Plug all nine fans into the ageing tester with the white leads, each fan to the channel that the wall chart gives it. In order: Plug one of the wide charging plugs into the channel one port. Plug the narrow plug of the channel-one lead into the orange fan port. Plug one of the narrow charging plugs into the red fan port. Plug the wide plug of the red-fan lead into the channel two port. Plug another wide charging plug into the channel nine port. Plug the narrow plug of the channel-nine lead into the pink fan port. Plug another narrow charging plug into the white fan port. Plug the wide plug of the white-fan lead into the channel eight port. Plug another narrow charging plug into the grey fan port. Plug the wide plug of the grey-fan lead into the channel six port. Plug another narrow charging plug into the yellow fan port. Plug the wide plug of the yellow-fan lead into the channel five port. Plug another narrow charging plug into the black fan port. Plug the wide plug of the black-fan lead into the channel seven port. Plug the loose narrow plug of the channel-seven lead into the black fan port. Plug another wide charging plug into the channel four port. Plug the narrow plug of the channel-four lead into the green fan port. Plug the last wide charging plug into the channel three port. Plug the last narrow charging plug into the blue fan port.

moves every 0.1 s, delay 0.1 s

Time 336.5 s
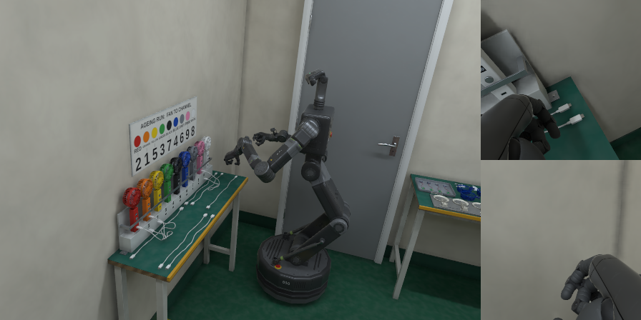C522 R542716862426567491459466584012t517528606i518566608m507544574r490540566l479539560e661722834 L505732786515596524595493468015t517474606i518432608m507456574r490460566l479461559e549700695

L481517506t498513505i498487505
L476522508t498515512i498484513
L478520508t499514515i499486516
L484513505t499516512i500485511
L492506503t501515506i500487504
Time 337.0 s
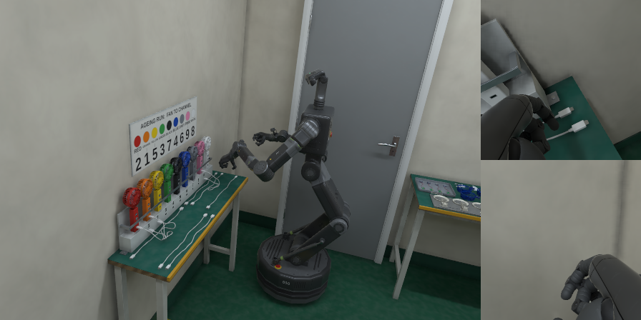C522 R542716862426567491459466584012t517528606i518566608m507544574r490540566l479539560e661722834 L496740789515596524594493468043t515492618i515412621m507456574r490460566l479461559e548700700

Lt502510502
Lt500504500
L500499499t499502500
Lt499501500
hold
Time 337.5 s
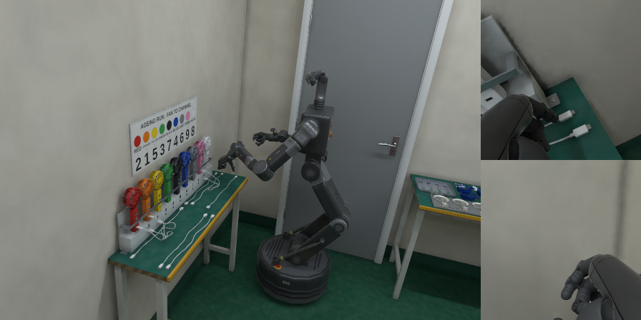C522 R542716862426567491459466584012t517528606i518566608m507544574r490540566l479539560e661722834 L494741790515596524595493468064t515507624i515399625m507456574r490460566l479461559e548700701

L500500500
L501504503
L503508507
L505514511
L505517513
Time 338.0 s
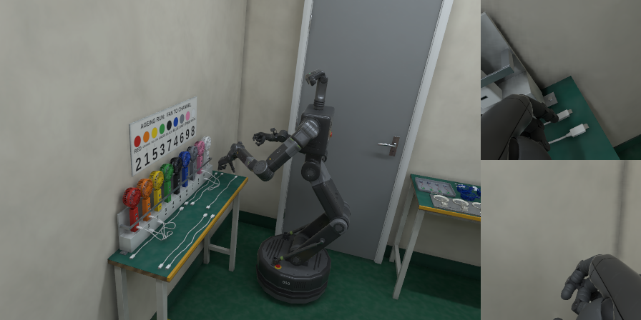C522 R542716862426567491459466584012t517528606i518566608m507544574r490540566l479539560e661722834 L495744792515596524595493468065t515508624i515399625m507456574r490460566l479461559e548701702

L503518509
L503515504
L507510498
L513503495
L511492491
